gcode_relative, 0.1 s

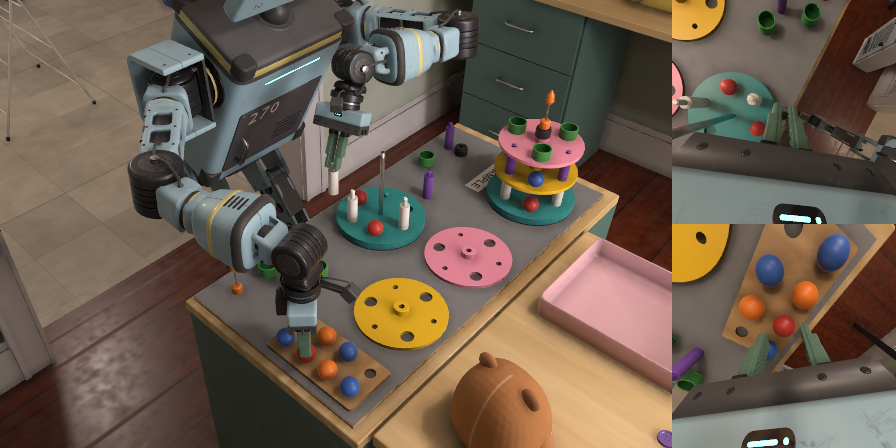R 622 -418 70, 0 0 -100, 71 -71 0, 45. L 371 -85 158, 12 -43 -90, -97 -26 -1, 8. Base. Camera 1229 -957 1022, -53 55 -65, 72 69 -1

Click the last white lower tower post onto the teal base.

T2 G91 G1 X8.3 Y21.7 Z-0.4 A0.0 B0.0 C0.0 S0.0
